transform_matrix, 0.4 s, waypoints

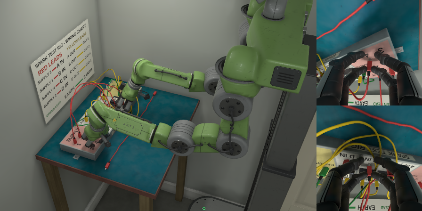R 599 -62 66, 42 12 -90, -28 96 0, 19, tips 18 -18 147, 18 17 147, -18 11 144, -18 -11 144. L 610 165 65, 34 -27 -90, 53 85 -5, 19, tips 18 18 146, 18 -17 147, -18 -11 145, -18 12 145. Base. Camera 20 1010 1092, 26 -72 -64, -93 -36 2
right matrix: -0.862 -0.279 0.424 0.599 -0.251 0.960 0.122 -0.062 -0.441 -0.002 -0.898 0.066; gripper: 0.019; thumb: 0.018 -0.018 0.147; index: 0.018 0.017 0.147; middle: -0.018 0.011 0.144; ring: -0.018 -0.011 0.144
left matrix: -0.778 0.529 0.338 0.610 0.459 0.847 -0.268 0.165 -0.428 -0.054 -0.902 0.065; gripper: 0.019; thumb: 0.018 0.018 0.146; index: 0.018 -0.017 0.147; middle: -0.018 -0.011 0.145; ring: -0.018 0.012 0.145
base: 0.000 0.000 0.000

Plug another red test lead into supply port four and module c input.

right matrix: -0.935 -0.279 0.219 0.595 -0.271 0.960 0.067 -0.064 -0.229 0.003 -0.973 0.063; index: 0.018 0.018 0.147; middle: -0.018 -0.003 0.137; ring: -0.018 0.003 0.138
left matrix: -0.839 0.518 0.167 0.605 0.495 0.853 -0.164 0.169 -0.228 -0.055 -0.972 0.063; index: 0.018 -0.018 0.147; middle: -0.018 0.003 0.139; ring: -0.018 -0.003 0.138
